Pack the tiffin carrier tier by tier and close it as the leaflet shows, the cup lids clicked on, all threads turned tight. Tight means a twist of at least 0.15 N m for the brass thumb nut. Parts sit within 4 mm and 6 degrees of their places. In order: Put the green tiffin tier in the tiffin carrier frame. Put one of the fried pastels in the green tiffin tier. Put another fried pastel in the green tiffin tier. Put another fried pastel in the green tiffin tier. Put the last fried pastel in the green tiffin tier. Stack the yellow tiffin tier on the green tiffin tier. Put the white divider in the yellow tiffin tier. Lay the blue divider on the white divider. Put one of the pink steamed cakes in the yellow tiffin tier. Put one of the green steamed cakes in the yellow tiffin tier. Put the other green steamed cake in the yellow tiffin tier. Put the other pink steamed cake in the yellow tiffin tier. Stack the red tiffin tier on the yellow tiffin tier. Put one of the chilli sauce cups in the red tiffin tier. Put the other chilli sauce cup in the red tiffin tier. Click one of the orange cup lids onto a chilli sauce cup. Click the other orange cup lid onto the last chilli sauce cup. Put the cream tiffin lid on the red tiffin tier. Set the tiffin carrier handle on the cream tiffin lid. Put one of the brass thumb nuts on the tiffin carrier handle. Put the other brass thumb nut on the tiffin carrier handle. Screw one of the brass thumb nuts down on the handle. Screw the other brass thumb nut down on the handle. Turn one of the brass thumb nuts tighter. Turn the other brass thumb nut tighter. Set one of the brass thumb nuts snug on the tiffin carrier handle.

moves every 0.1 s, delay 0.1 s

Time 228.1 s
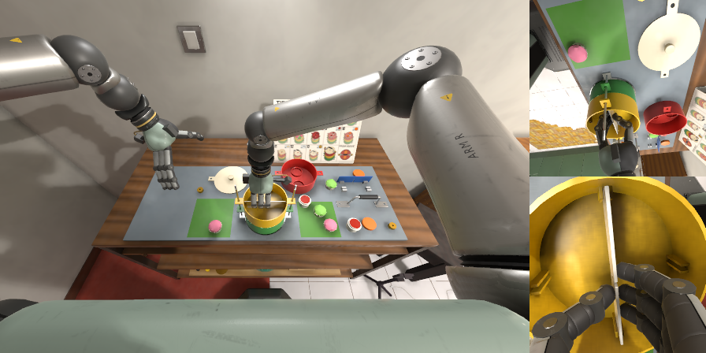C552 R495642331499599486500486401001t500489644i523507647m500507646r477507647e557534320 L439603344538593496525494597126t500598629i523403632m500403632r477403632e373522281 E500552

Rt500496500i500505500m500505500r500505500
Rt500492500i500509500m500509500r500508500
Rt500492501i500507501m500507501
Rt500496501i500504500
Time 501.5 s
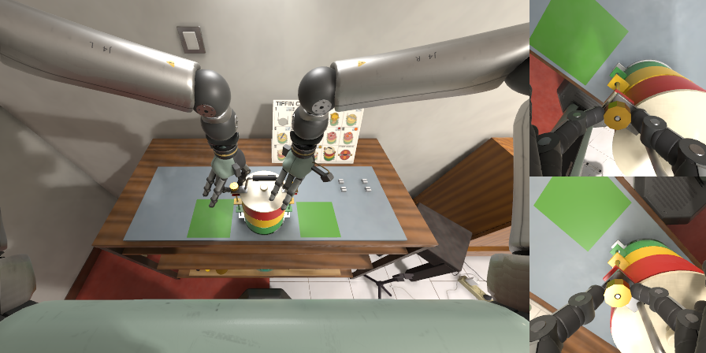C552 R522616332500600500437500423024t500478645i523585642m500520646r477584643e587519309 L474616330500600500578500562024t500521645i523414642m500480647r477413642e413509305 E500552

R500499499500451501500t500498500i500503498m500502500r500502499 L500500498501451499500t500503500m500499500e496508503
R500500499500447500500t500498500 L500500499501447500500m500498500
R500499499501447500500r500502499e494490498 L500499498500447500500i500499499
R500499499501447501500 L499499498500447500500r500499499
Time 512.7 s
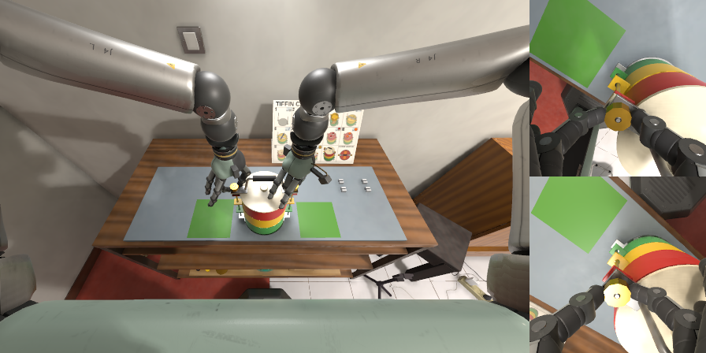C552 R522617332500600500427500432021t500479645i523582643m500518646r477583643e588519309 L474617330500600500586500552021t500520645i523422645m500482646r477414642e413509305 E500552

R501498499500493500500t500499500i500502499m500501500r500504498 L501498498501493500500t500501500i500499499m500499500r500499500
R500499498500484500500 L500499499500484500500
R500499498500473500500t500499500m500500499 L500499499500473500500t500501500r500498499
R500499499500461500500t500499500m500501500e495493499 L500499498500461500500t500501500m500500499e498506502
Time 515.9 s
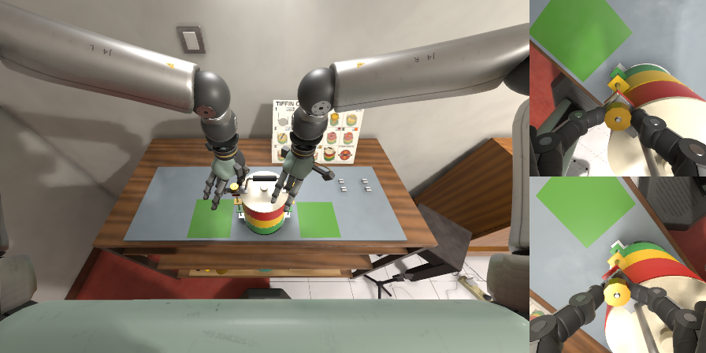C552 R522616332500600500434500425021t500479645i523586641m500518646r477585642e587519309 L474617330500600500580500560021t500521645i523413641m500482646r477413641e413509305 E500552

Ri500495502r500499500 Li500503501r500502501
R500499499500500500500i500495502 L500499498i500503501r500502501
Ri500496502r500500499 Li500503501r500504502
Rr500498501 Li500503501r500503501
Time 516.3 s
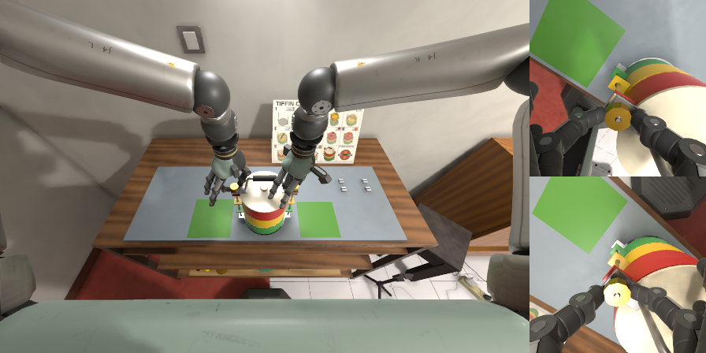C552 R522616332500600500427500432021t500479645i523580644m500518646r477583643e587519309 L474616330500600500585500552021t500521645i523419644m500482646r477417643e413509304 E500552

R500499498500498500500t500506498i500499500m500491497r500499501 L500499498500499500500t500494498i500501500m500509497r500501500
R500499498500496500500t500499500i500502499m500499500r500501500 L500499498500496500500t500501500i500498499m500501500r500497499
R500498499500489500500m500501500 L500499498501489500500m500499500
R500499499500478500500 L500499498501479500500r500498499
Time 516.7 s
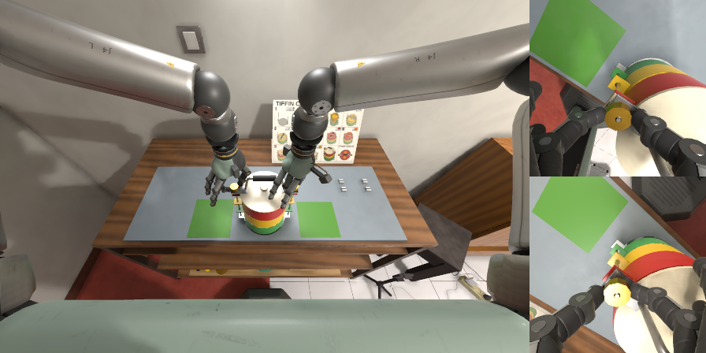C552 R522616332500600500429500430022t500478645i523578645m500518647r477583643e587519309 L474616330500600500584500554022t500521645i523421644m500482646r477419644e413509304 E500552

R500499499500466500500t500499500m500501500 L500499499500467500500t500501500m500499500
R500499499500456501500e497492498 L500499499500456500500m500499500
R500499499501449501500t500497500m500503500 L500499499500449500500t500503500m500497500
R500500499501447501500 L500499499500447499500e497509503
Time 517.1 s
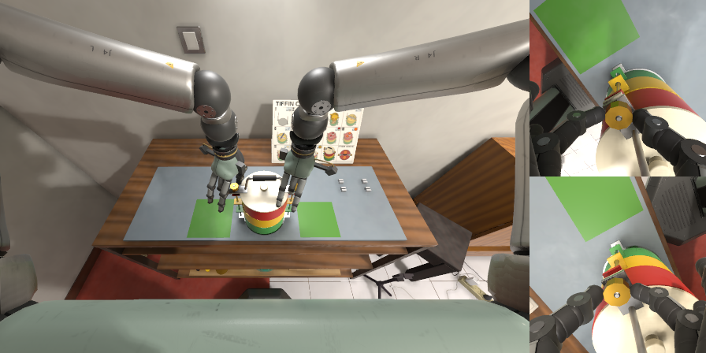C552 R522616332500600500470500405026t500477645i523580644m500520647r477583643e586517309 L474616330500600500550500587026t500523645i523419644m500480647r477417643e411512306 E500552

R500500499500447500500t500499500i500503498r500502499 L500500499500447500500t500501500i500495498r500495497
R500499499500446500500i500512493r500510493e493490498 L500499498501446500500i500488493r500488493
R500499499500447501500i500516490m500501500r500514490 L500499498501447500500i500486492m500499500r500487491
R500499499501447501500i500515490r500514490 L500499499500446500500i500487491r500488491
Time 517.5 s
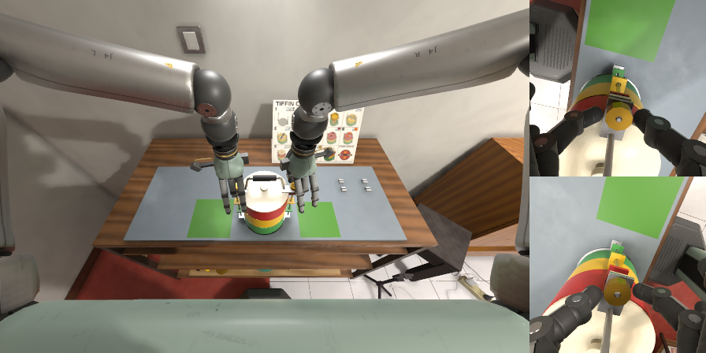C552 R522616332500600500547500412030t500475645i523584642m500522647r477586642e585513308 L474616330500600500473500596030t500525645i523415641m500478647r477412640e409515307 E500552

R500500499501458500500i500512492r500510492 L500500499500458500500i500489492r500492494e499508503
R501499499500480500500i500508494r500506495 L500500499500480500500i500495496r500491493
R500499499500495500500r500504497 L500499499500495500500r500493494
R500499499 Li500496496r500497497
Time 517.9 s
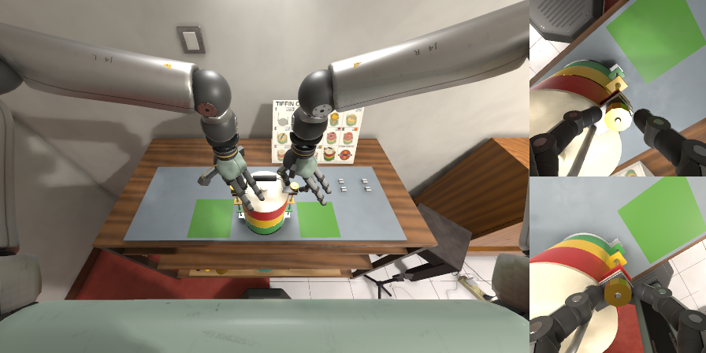C552 R522616332500600500588500452030t500475645i523601631m500523647r477600631e584510307 L474617330500600500425500566030t500525645i523401633m500477647r477401632e408518308 E500552

hold
R500499499500501500500t500504500m500496500 Lt500497500m500504500
R500499499500502500500t500505500m500495500 L501499498500502500500t500495500m500505500
R500499499500504500500t500505500m500495500 L501499498500504500500m500505500
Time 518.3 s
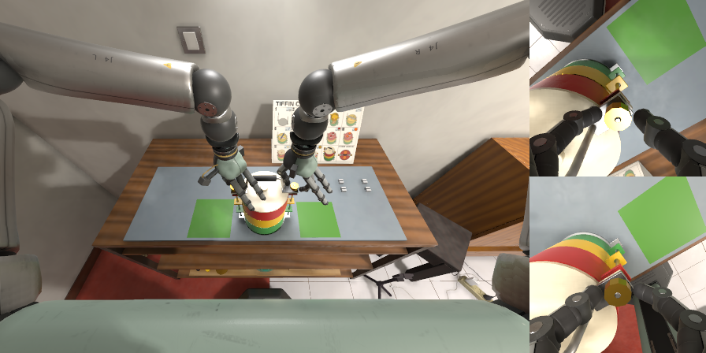C552 R522616332500600500588500452029t500476645i523602629m500523647r477603629e583510307 L474616330500600500424500565029t500524645i523401632m500477647r477398630e408518308 E500552

R500499499500505500500t500505500m500498500 L500500499500505500500t500495500m500505500
R500500499500509500500t500504499i500499501m500493498 L500500499500509500500t500499499m500502499
R501500499500516500500t500507497i500494505m500486495r500497503 L500499499500516500500t500495498i500497498m500509497r500502502
R501499498500528500500t500511495m500480492r500493506e501504501 L500499499500528500500t500491497i500501500m500515494r500506505e503494498
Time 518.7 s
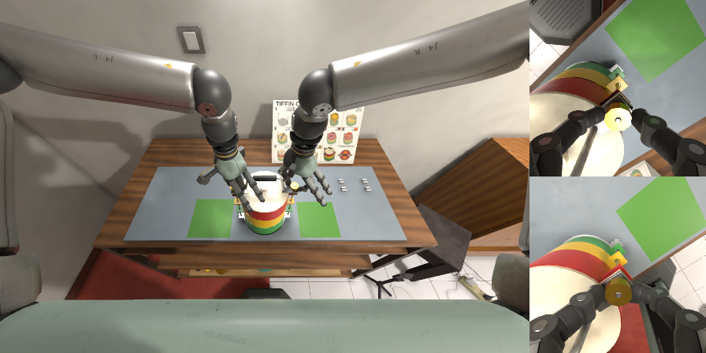C552 R522616332500600500583500445024t500479645i523602630m500520647r477603629e584511307 L474616330500600500430500572023t500522645i523401633m500481647r477398629e409518308 E500552

R500499498500542500500i500494505m500482493 L500499499500542500500t500488496i500504503m500519493
R500499499500551500500t500512496i500494505m500482493r500493505 L500499499500551500500i500506505m500518493r500506505
R500499499500555499500i500493505r500493505e502509505 L500499499500555500500t500488496i500506505r500506505e505491498
R499499499500556499500i500493505r500493505 L500499499500556500500i500507505r500507505
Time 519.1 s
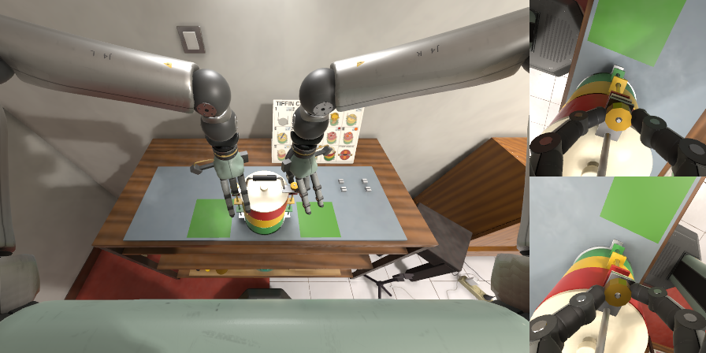C552 R522616332500600500540500408021t500480645i523596635m500518646r477596635e586514308 L474616330500600500480500598021t500521645i523404634m500482646r477403634e410515307 E500552

R499499499500555500500r500493504 L501499499500555500500r500507505
R500499499500555500500i500494503r500493504e503509503 L501499499500555500500i500505503r500507504e506491497
R500499499500555500500 L500499499500556500500i500505503r500507504
R499498499500543499500i500496502r500494503 L500499498500543500500i500505503r500506503
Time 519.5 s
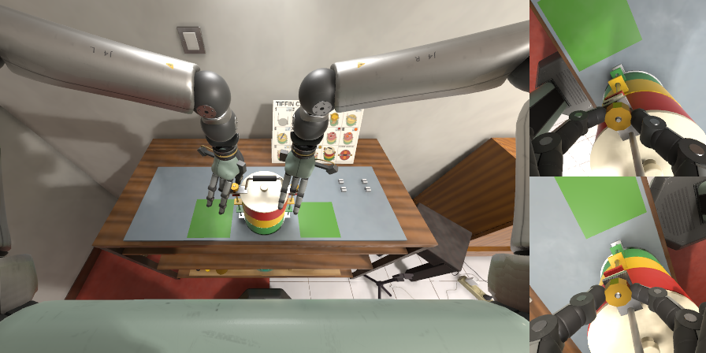C552 R522617332500600500459500409021t500480645i523588640m500519646r477587641e587518309 L474617330500600500559500580021t500521645i523411640m500482646r477411640e412511305 E500552

R499499499500521500500i500494503r500494503 L500499498500520500500i500505503r500506503
Lr500505503
R500498499500500500500i500495502r500496502 Lr500505502
Ri500496502
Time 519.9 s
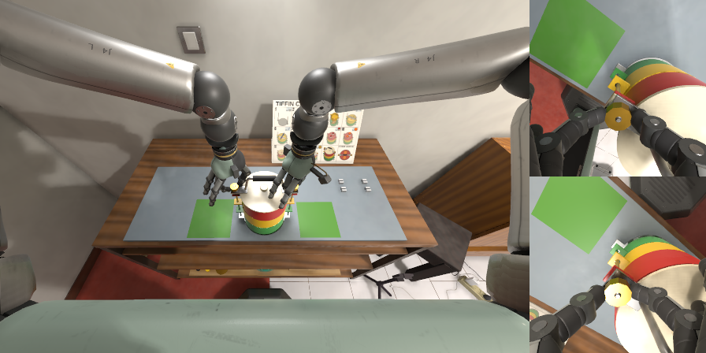C552 R522617332500600500426500432021t500480645i523581644m500518646r477581644e588520310 L474617330500600500586500551021t500521645i523416643m500482646r477418643e412509305 E500552

hold
R499499499500498500500t500506498i500499500m500491497 L500499498500498500500t500494498m500509497r500499500
R499499499500495500500t500499500i500502499m500499500r500501499 L500499498500496500500t500499500m500501500r500498500
R500499499500488500500m500501500 L500499498500489500500t500501500m500499500
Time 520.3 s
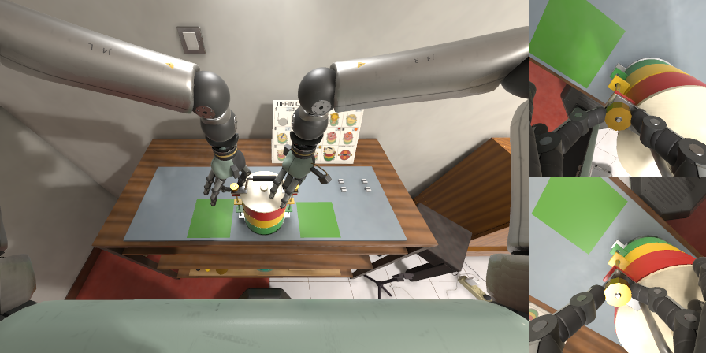C552 R522616332500600500427500431021t500480645i523578645m500519646r477578645e587520310 L474617330500600500585500552021t500521645i523417643m500482646r477421645e412509305 E500552

R500499499501478500500t500499500e497495499 L500499498500478500500t500501500
R500499499501467500500t500499500m500501500r500501500 L500499499500466500500t500501500m500499500e499505502
R500499498500456500500 L500499499500456500500t500501500
R500499498500449501500t500497500m500502500e496492498 L500499499500449500500t500503500m500497500
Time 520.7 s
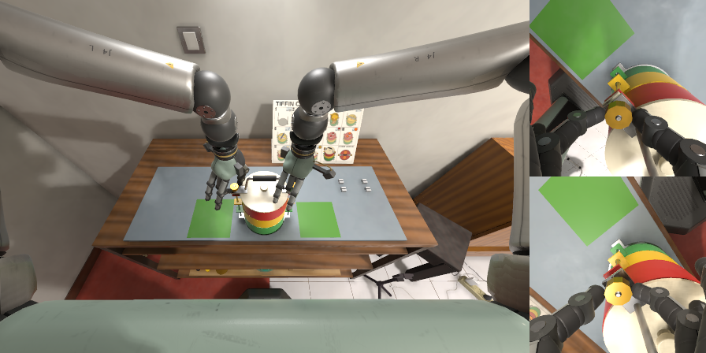C552 R522616332500600500453500412025t500478645i523580644m500521647r477580644e587518309 L474616330500600500565500576025t500523645i523417643m500480647r477420645e412511305 E500552

R500500499500447501500m500502500 L500500499501447500500
R501500499500447500500i500504498r500504498 L500500499501447500500i500496498r500496498e498509504
R500499498500447500500i500513493r500513492 L500499498500447500500t500500499i500489493r500489493
R500499498500446501500i500514492r500516490e495491497 L500499498500446500500i500489493m500499500r500485490
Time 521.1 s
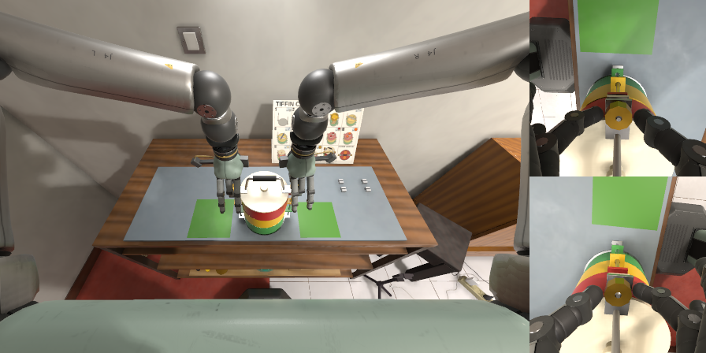C552 R522617332500600500527500404029t500476645i523580644m500523647r477581644e585514308 L474617330500600500493500600030t500525645i523416643m500478647r477419644e410515307 E500552

R500499499501446501500i500513491r500513491 L500499499500446500500i500491494r500485490
R501499499501458501500i500510492r500511492 L501499499500458500500i500493494r500488491e498505502
R500499499500480500500i500509493r500508494 L500500499500480500500t500500501i500495496r500492494
hold
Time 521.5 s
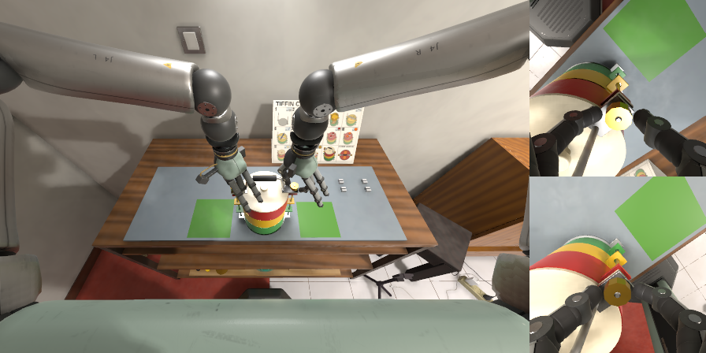C552 R522616332500600500586500448030t500475645i523596634m500523647r477597634e584510307 L474616330500600500427500568030t500525644i523405635m500477647r477401633e409518308 E500552

R500500499500500500500r500502498 Li500495496r500496496
Ri500501499 L500499499500500500500i500496496r500497497
Rr500501499 Li500496496
Rt500503500m500496500r500502498 Lt500496500m500504500
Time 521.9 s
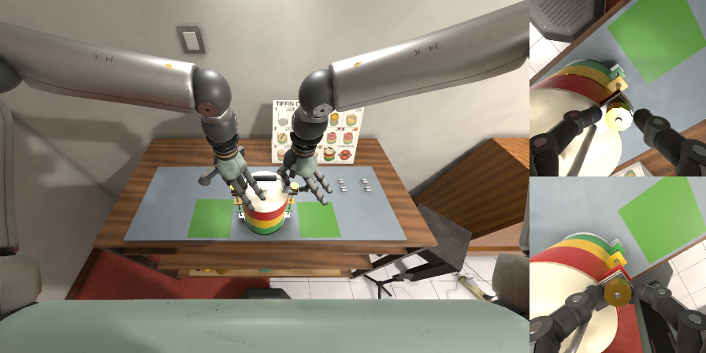C552 R522616332500600500588500452030t500475645i523602629m500523647r477600631e584510307 L474617330500600500424500566030t500525645i523401632m500477647r477400631e409518308 E500552

R501499498500502500500t500505500m500494500 L500499498500502500500t500494500m500506500
R501499498500503500500 L500499498500504500500
R500500499500505500500t500501500m500494500 L500499499500505500500t500499500m500506500
R500500499500510500500t500503499m500495498 L500499499500509500500t500496498m500505498r500498498
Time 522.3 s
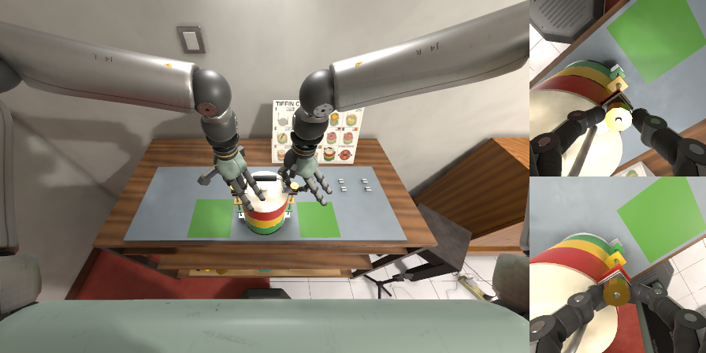C552 R522616332500600500587500450024t500478645i523601631m500519647r477600632e584510307 L474616330500600500426500568024t500522646i523401633m500481647r477400632e409518308 E500552

R500499499500516500500t500507498i500499500m500489496r500501499 L501499499501516500500t500491497i500498499m500512496r500500499
R500499499500527500500t500512496i500496503m500482493r500497502 L500500499501527500500t500487495i500502502m500518492r500503503
R500499499500542499500t500513495i500493505m500482492r500494504e501506503 L500499499500542500500t500486495i500505504r500505504
R500499499500552499500i500494504m500481492r500494504 L500499499500552500500i500507505m500518493r500506504
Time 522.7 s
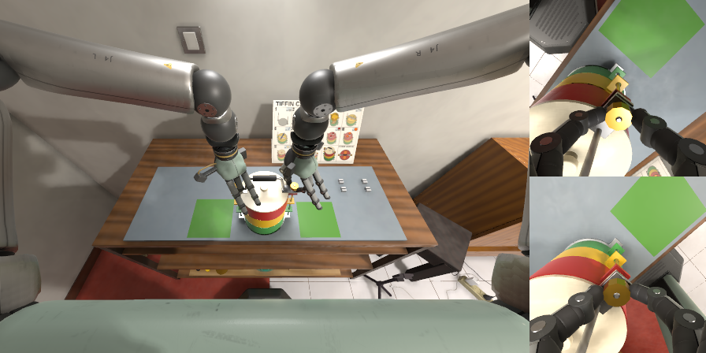C552 R522617332500600500571500430022t500478645i523597634m500518647r477598634e585512307 L474617330500600500445500584021t500521645i523401633m500482647r477403634e409517307 E500552

R500499499500555499500i500497502r500497502 L501499499500555500500i500507505r500506504e506490497
R500499499500555500500t500512496i500499500r500499500 L500499499500555500500i500506504r500506504
R500499499500555500500i500501499r500501499e503508503 L501499499500555500500i500507504r500507504
R500499499500555499500 L501498499500555500500i500506504r500507504
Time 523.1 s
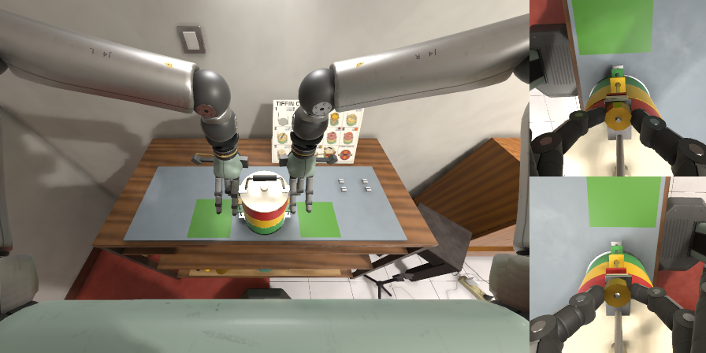C552 R522616332500600500499500400021t500479645i523587641m500518647r477587641e587516309 L474616330500600500522500598021t500521645i523409638m500482647r477409639e410513306 E500552

R500499499500555499500 L500499499500555500500i500506503r500506503e507490497
R500499499500543500500 L500499499500543500500i500505503r500506503
R500498498500521500500 L500498499500521500500
Lt500489496i500503502m500516494r500505502
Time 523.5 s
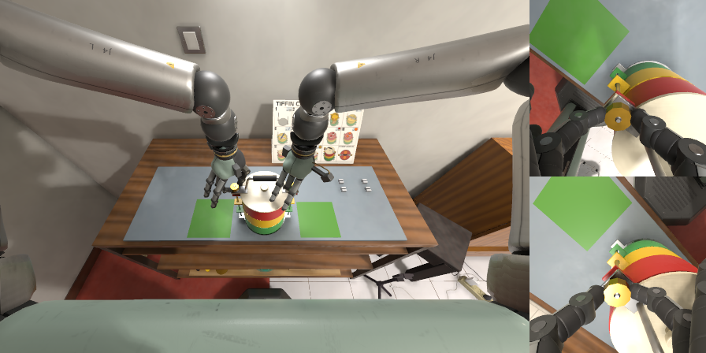C552 R522617332500600500431500428021t500479645i523584643m500518647r477584643e588520310 L474617330500600500583500556021t500521645i523416643m500482647r477417643e413509305 E500552

R500499499 Lt500493498i500502501m500510496r500504502
L500499498501500500500t500494498i500500499m500509497r500501500
Li500498499r500498499
Li500499499
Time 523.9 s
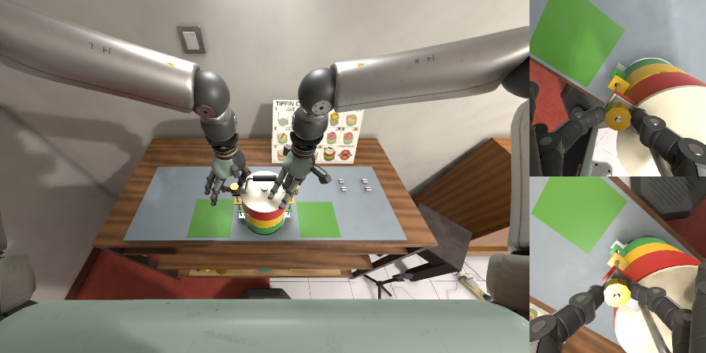C552 R522617332500600500427500431021t500479645i523584643m500518647r477584643e588520310 L474617330500600500586500552022t500521645i523419644m500482647r477422645e413509305 E500552

R500499499500499500500t500506498i500502499m500490497r500502499 L500499499500498500500t500497499m500505498r500499500
R500499499500496500500t500499500i500501500m500499500r500501500 L500499499500496500500t500499500i500502501m500501500r500502501
R500499499501489500500m500501500 L500499499500489500500t500501500m500499500r500502501
R500499498501479500500t500499500 L500499498500478500500
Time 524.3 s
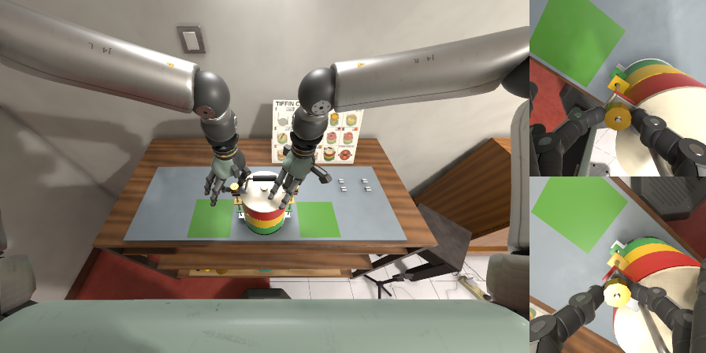C552 R522617332500600500429500429022t500479645i523585643m500518647r477585643e588520310 L474616330500600500584500554023t500521645i523418643m500481647r477420644e412509305 E500552

R501499498500467500500t500499500i500499500m500500499r500499500e497493498 L500499498500466500500t500501500m500499500
R500499499500455500500t500498500i500501500m500501500r500501500 L500499498500456500500t500501500m500499500
R500499499500448500500t500496500i500502499m500504500r500502499 L500499499500449500500t500504500m500497500e497508504
R500499499500446501500i500501500m500504500r500501500 L500500499500446500500
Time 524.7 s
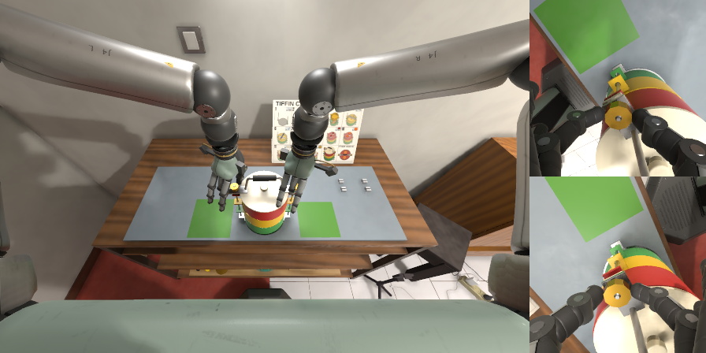C552 R522616332500600500469500405026t500477645i523584643m500520647r477584643e587517309 L474616330500600500550500586026t500523645i523419644m500480647r477421645e411512306 E500552

R500499499500448501500t500498500i500507496r500507496 L500500498500447500500t500502500i500495497m500497500r500495497
R500500499501446501500t500501500i500508494m500501500r500508494e494490497 L500499498501446500500i500487492m500499500r500486492e497509503
R500499499501446500500t500501500i500513490r500513490 L500499499501446500500i500484490r500486492
R500499498501447500500r500510492 L500499498500447500500i500487491r500487491
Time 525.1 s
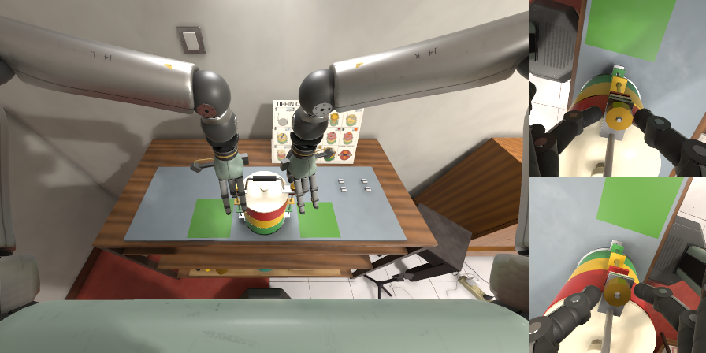C552 R522617332500600500547500412032t500474645i523589640m500524647r477589640e585513308 L474617330500600500472500596031t500526645i523415642m500477647r477417642e409516307 E500552

R500499498500458501500i500509493 L500500498500458500500i500490492r500489492
R500499499500480500500 L500500499500481500500r500491494
L501499499500495500500t500499499i500495496e502498500
Ri500504497 Lr500497497
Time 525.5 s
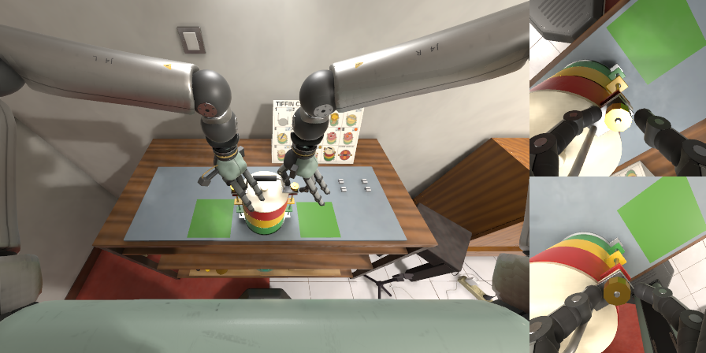C552 R522617332500600500588500452031t500475645i523597634m500524647r477595636e584511307 L474617330500600500425500566031t500526645i523400631m500477647r477401632e408519308 E500552

Ri500504497
Ri500504496
R500499499500501500500t500503500i500503497m500496500r500508493 L500500499500501500500t500497500m500505499r500498499
R501500500500502500500t500505500m500494500 L500500499500502500500t500496500m500506499
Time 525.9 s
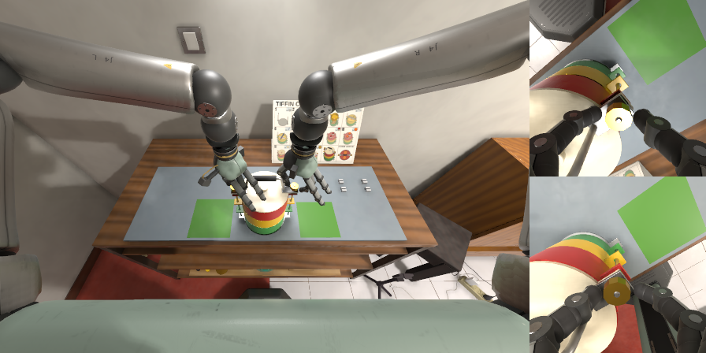C552 R522617332500600500588500452031t500475645i523600632m500524647r477595636e584511307 L474617330500600500424500565030t500525645i523397629m500477647r477399630e408518308 E500552

R501500500500503500500m500494500 L501500499500504500500m500506500
R500499499500505500500t500505500m500494499 L501499499500505500500t500496500m500505500
R500499498500510500500t500502500m500496499 L500499499500509500500t500498499m500504498r500501501
R501499499500516500500t500506498i500502498m500489496r500502498 L500499499500516500500t500493498i500503502m500510496r500503503
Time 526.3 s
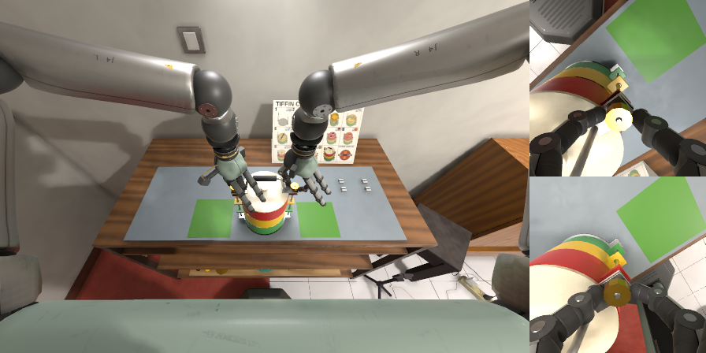C552 R522617332500600500585500448024t500478645i523599633m500519647r477599632e584511307 L474617330500600500428500569024t500522645i523397629m500481647r477397629e409518308 E500552

R500499499500527500500t500510496i500499501m500483493r500498501e502503501 L500499499500528500500t500489496i500506505m500517493r500506506
R500499499500542500500t500512495i500495504m500481492r500495504 L500499499500542500500i500506505r500507506
R500499499500551500500t500512496i500494504r500494504 L500499499500551500500t500488496i500506505m500517493r500507505e504491497
R500499499500555500500t500512496i500494504m500481493r500496503 L501499500500554500500i500506505r500506505
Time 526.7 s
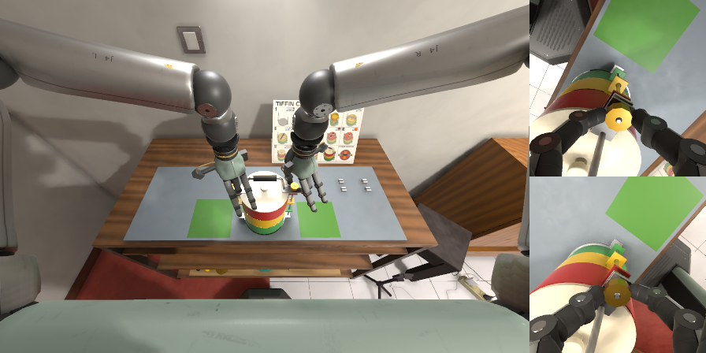C552 R522617332500600500557500418021t500479645i523597634m500518647r477595636e585513307 L474617330500600500462500592021t500521644i523402633m500482646r477402633e409517307 E500552

R500499499500555499500i500494504r500498501e501508504 L501499500500555500500i500507505r500507505
R500499499500555499500i500493504 L500499499500556500500i500507505r500507504
R499499499500555500500i500493504r500501500 L500499499500556500500e505490497
R499499499500555500500i500494503 L500499499500555500500i500504502r500505503
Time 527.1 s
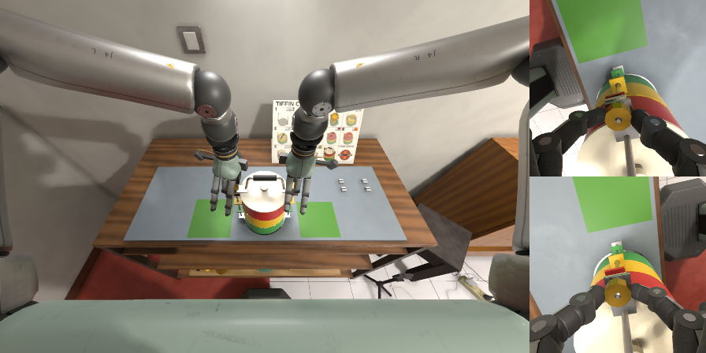C552 R522617332500600500478500402021t500479645i523589640m500518647r477587641e587517309 L474617330500600500542500591021t500521644i523410639m500482646r477410639e411513306 E500552

R500499498500543500500i500494503 L501498499500543500500i500502501r500507504
R501499498500521500500i500494503r500500499 L500499499500520500500
R500499498500506500500i500495502r500497502 Li500504502
Rr500496503
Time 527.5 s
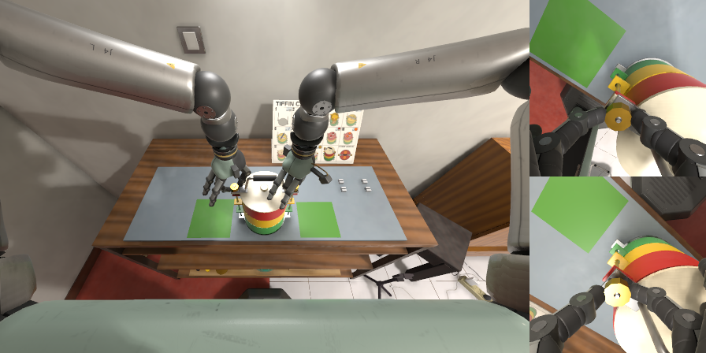C552 R522617332500600500427500431020t500480645i523581644m500518647r477588640e588520310 L474617330500600500585500552021t500521644i523413641m500482646r477418643e412510305 E500552

R500499499i500498501r500495503 L501499498500500500500
Rt500506498i500501500m500491497r500498501 Lt500494498i500499500m500509497
Rt500499500m500499500r500502498 Lt500501500i500497499m500501500r500499500
Rm500501500 Lm500499500
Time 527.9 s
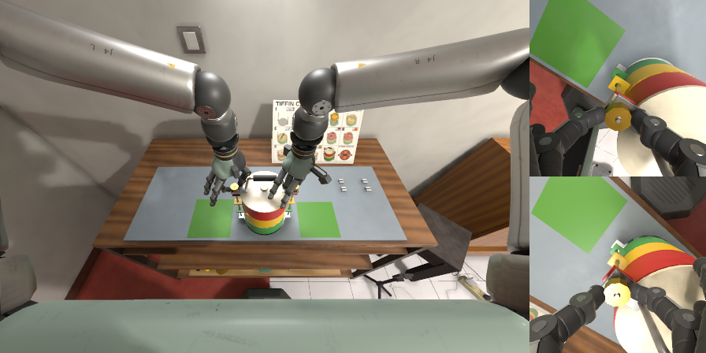C552 R522617332500600500427500432021t500479645i523578645m500518647r477583643e588520310 L474617330500600500586500552021t500521644i523416643m500482646r477419644e413510305 E500552

Rt500499500 L500499499t500501500
Rm500501500 L500499499t500501500m500500499r500501500
Rt500499500 Lt500501500m500499500
Rt500495500i500502499m500505500r500502499 Lt500504500m500497500
Rt500490500i500512493m500509499r500508495 Lm500497500
Ri500514492r500511492 Lt500502500i500498498m500497500r500496498
